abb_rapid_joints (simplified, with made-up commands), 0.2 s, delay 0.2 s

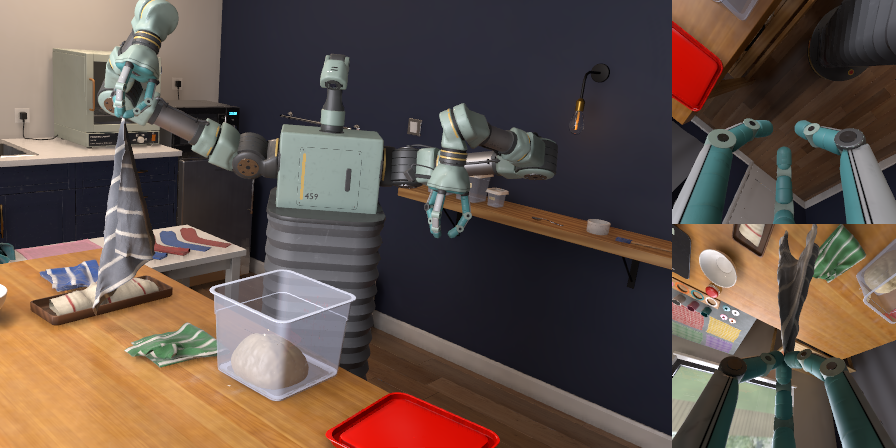R joints 154 68 -102 100 -147 152 96, 393 -469 1402, 45 -20 -87, 63 76 16, 0, tips 0 -9 145, 7 5 144, -3 1 142. L joints 110 53 -83 116 -116 125 -130, 424 245 1199, 7 -5 -100, -88 -48 -4, 30, tips 0 23 146, 20 -12 147, -20 -11 147. Torso joints 445. Base. Camera 1884 -92 1579, -97 7 -25, 4 100 9
T_ROB_R: MoveAbsJ [153.5,67.7,-101.9,100.0,-146.9,152.4,95.7], v10, fine, tool0;
T_ROB_R: g_MoveTo 0.0;
T_ROB_R: Set_thumb [0.0,-9.1,145.0];
T_ROB_R: Set_index [7.0,5.1,144.3];
T_ROB_R: Set_middle [-2.8,1.2,142.1];
T_ROB_L: MoveAbsJ [109.6,52.6,-83.2,115.6,-115.8,125.0,-129.6], v10, fine, tool0;
T_ROB_L: g_MoveTo 30.2;
T_ROB_L: Set_thumb [0.0,23.0,146.5];
T_ROB_L: Set_index [20.1,-11.6,146.7];
T_ROB_L: Set_middle [-20.2,-11.4,146.6];
Set_torso [444.7];
Set_base [0.0,0.0,0.0];

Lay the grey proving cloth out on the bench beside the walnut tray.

T_ROB_R: MoveAbsJ [146.1,62.6,-97.6,97.5,-141.0,144.5,103.5], v150, fine, tool0;
T_ROB_R: Set_thumb [0.0,2.1,138.6];
T_ROB_R: Set_index [-7.9,-4.1,134.2];
T_ROB_R: Set_middle [7.1,-4.1,135.6];
T_ROB_L: MoveAbsJ [109.8,52.6,-83.2,115.6,-115.7,125.1,-129.7], v80, fine, tool0;
T_ROB_L: Set_thumb [0.0,22.7,146.5];
T_ROB_L: Set_index [19.8,-11.3,146.7];
T_ROB_L: Set_middle [-20.3,-11.3,146.6];
Set_torso [443.9];
Set_base [-19.1,-13.6,-1.7];
